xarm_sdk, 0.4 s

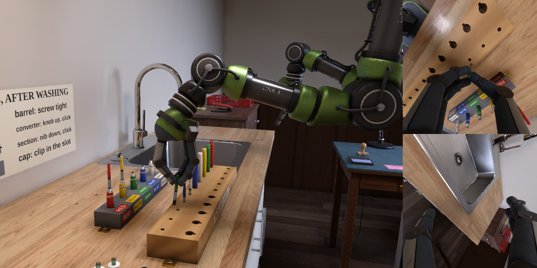R 392 -338 201, 67 -27 -70, 64 -26 72, 126, tips 0 -75 146, 12 74 147, -12 74 147. L 514 349 118, 0 -1 -100, 76 65 0, 0, tips 0 6 144, 12 -8 146, -12 -4 145. Base. Camera 260 1032 365, 27 -94 -20, -96 -28 2
right.set_servo_cartesian([392.2, -338.0, 201.3, 134.1, -0.2, 67.9])
right.set_gripper_position(850)
right.move_thumb(0.0, -74.9, 145.6)
right.move_index(11.5, 73.7, 146.7)
right.move_middle(-11.5, 73.7, 146.7)
left.set_servo_cartesian([514.2, 348.8, 118.3, 180.0, 0.4, 130.4])
left.set_gripper_position(0)
left.move_thumb(0.0, 6.1, 144.2)
left.move_index(11.5, -7.9, 146.3)
left.move_middle(-11.5, -3.9, 145.2)
base.move(0.0, 0.0, 0.0)

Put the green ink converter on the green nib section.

right.set_servo_cartesian([392.7, -338.0, 201.1, 134.1, -0.2, 67.9])
right.move_index(11.5, 73.6, 146.8)
right.move_middle(-11.5, 73.6, 146.8)
left.set_servo_cartesian([582.7, 294.6, 149.4, 182.3, 4.6, 135.3])
left.move_thumb(0.0, 0.5, 141.7)
left.move_index(11.5, 0.1, 143.4)
left.move_middle(-11.5, -0.8, 143.7)
base.move(0.1, 0.0, 0.0)
